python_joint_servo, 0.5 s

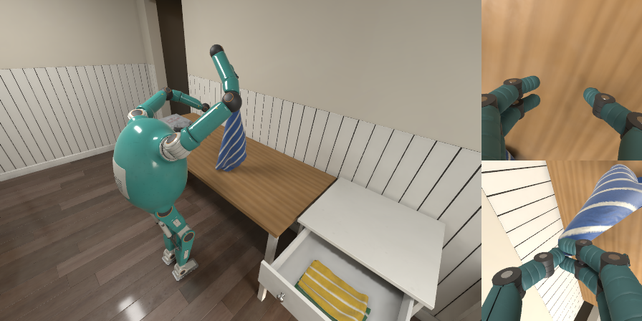R joints 129 56 -59 82 92 -103 -112, 484 -118 1413, 62 9 -78, -78 21 -60, 0, tips 0 -5 144, 12 5 146, -12 3 145. L joints 108 56 -115 78 -63 64 48, 546 258 943, 2 -1 -100, 96 26 1, 49, tips 0 34 145, 12 -32 147, -12 -33 147. Torso joints 487. Base. Camera -394 -1027 1666, 62 58 -52, 70 -71 5
right.servo_j([2.248, 0.980, -1.025, 1.432, 1.606, -1.795, -1.962])
right.gripper.move(0.000)
right.move_thumb(0.000, -0.005, 0.144)
right.move_index(0.012, 0.005, 0.146)
right.move_middle(-0.012, 0.003, 0.145)
left.servo_j([1.881, 0.973, -2.004, 1.360, -1.092, 1.112, 0.837])
left.gripper.move(0.049)
left.move_thumb(0.000, 0.034, 0.145)
left.move_index(0.012, -0.032, 0.147)
left.move_middle(-0.012, -0.033, 0.147)
torso.move(0.487)
base.move(0.000, 0.000, 0.000)

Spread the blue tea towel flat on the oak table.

right.servo_j([2.122, 1.105, -0.987, 1.540, 1.676, -1.781, -1.985])
right.move_thumb(0.000, -0.002, 0.143)
right.move_index(0.012, 0.002, 0.145)
right.move_middle(-0.012, 0.001, 0.144)
left.move_middle(-0.012, -0.034, 0.147)
